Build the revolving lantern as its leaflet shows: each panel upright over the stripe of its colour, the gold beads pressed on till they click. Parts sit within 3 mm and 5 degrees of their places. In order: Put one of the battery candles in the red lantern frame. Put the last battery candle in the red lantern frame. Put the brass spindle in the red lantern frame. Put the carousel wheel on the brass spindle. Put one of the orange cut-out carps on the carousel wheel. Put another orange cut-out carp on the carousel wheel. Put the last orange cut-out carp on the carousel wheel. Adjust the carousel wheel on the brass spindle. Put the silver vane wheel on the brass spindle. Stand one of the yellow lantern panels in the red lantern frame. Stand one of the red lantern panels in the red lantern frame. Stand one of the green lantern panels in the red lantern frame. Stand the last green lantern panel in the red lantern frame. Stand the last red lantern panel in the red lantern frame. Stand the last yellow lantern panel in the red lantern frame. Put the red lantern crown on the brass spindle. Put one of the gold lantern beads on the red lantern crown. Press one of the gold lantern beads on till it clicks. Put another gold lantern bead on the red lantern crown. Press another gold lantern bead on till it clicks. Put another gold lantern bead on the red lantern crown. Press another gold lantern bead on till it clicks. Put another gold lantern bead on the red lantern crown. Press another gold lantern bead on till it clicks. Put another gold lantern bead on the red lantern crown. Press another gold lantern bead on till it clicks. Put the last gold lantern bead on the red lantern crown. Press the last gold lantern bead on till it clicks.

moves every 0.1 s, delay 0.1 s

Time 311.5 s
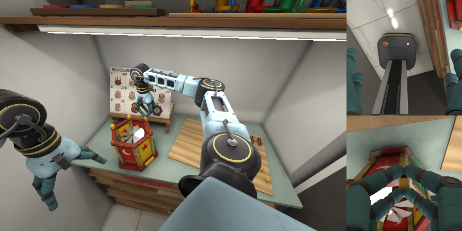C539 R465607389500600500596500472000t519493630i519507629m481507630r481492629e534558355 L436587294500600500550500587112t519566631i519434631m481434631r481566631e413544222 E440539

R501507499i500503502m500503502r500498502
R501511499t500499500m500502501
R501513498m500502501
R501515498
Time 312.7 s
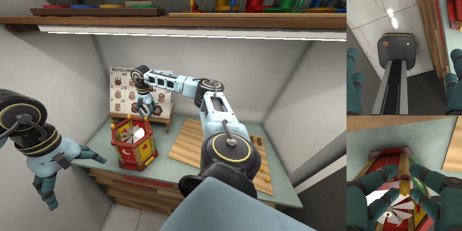C539 R465608389500600500596500472019t519482631i519517631m481519632r481482632e534558354 L436587294500600499550500587112t519566631i519434631m481434631r481566631e413544222 E440539

Rm500502500r500498499
Rm500498499r500501499
R500500498
R500508499
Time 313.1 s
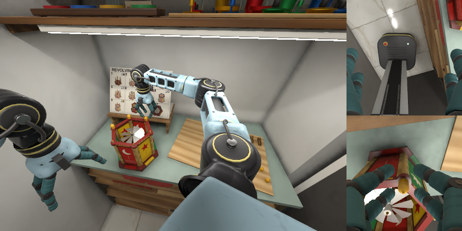C539 R465607389500600500596500472023t519481631i519519631m481521631r481479631e534558355 L436587294500600500550500587112t519566631i519434631m481434631r481566631e413544222 E440539

R500514499r500501500
R500513498
R500508498
hold
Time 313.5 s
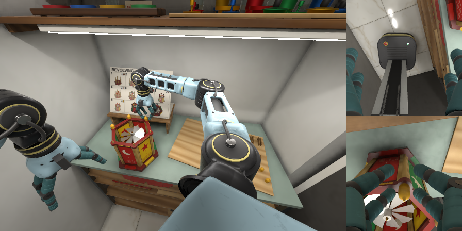C539 R465611389500600500596500472023t519480631i519519631m481520631r481480631e534559355 L436587294500600500550500587112t519566631i519434631m481434631r481566631e413544222 E440539

hold
hold
Rt500505500i500496500m500496500r500505500
hold
Ri500496500m500496500
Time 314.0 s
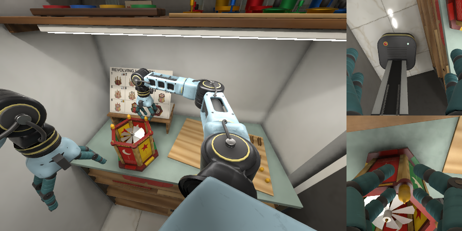C539 R465612389500600500596500472019t519483631i519518631m481518631r481482631e534559355 L436587294500600500550500587112t519566631i519434631m481434631r481566631e413544222 E440539

Rt500502499i500495499m500496499r500505499
Rt500506498i500489496m500490497r500511496
R501497498t500500501i500500501m500499500r500501500
R501495498t500499501i500502501m500499501
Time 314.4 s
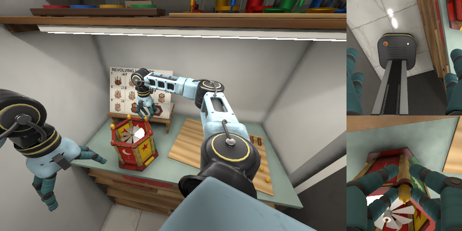C539 R465612389500600500596500472006t519488630i519510629m481515631r481486631e534559355 L436587294500600500550500587112t519566631i519434631m481434631r481566631e413544222 E440539

Rt500497501i500505502
hold
hold
Rm500498499r500502499
